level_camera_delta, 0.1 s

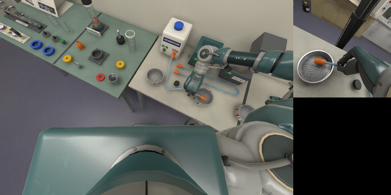R 261 587 219, 13 98 -11, -52 -3 -85, 2, tips 15 33 126, 24 49 125, 5 52 126, -10 42 56, -22 42 51. Base. Camera 638, 0 95 31, 100 0 0

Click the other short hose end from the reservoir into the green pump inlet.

R497480497500502500498t501522493i497492498m500491495r500501499l501499500
